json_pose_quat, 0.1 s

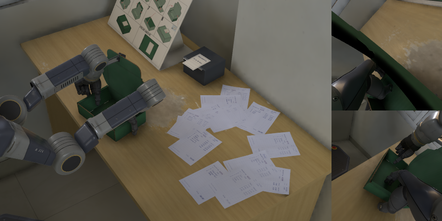R 544 -66 17, 1 1 -100, -18 98 1, 60, tips 15 9 125, 24 84 126, 7 85 126, -10 40 66, -22 40 60. L 511 103 24, -3 -20 -98, -2 -98 20, 16, tips 16 -31 123, 23 -63 124, 6 -60 122, -10 -42 58, -22 -41 53. Base. Camera 65 -1042 1060, 41 62 -67, 84 -54 0
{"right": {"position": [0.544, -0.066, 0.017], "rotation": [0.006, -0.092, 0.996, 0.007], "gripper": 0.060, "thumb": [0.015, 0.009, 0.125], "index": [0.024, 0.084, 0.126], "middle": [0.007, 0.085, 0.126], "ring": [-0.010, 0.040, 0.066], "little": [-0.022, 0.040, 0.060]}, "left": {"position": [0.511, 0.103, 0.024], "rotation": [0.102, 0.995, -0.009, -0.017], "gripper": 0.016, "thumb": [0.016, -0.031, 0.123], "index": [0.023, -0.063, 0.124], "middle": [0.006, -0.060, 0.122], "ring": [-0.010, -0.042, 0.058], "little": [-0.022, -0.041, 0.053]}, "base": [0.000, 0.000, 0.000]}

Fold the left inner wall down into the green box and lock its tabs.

{"right": {"position": [0.543, -0.069, 0.007], "rotation": [0.001, -0.091, 0.996, -0.009], "gripper": 0.059, "index": [0.025, 0.081, 0.126], "middle": [0.006, 0.085, 0.126], "ring": [-0.010, 0.040, 0.065], "little": [-0.021, 0.040, 0.060]}, "left": {"position": [0.510, 0.105, 0.018], "rotation": [0.130, 0.991, -0.010, -0.014], "gripper": 0.001, "thumb": [0.015, -0.061, 0.111], "index": [0.022, -0.052, 0.120], "middle": [0.005, -0.054, 0.119], "little": [-0.021, -0.041, 0.052]}}
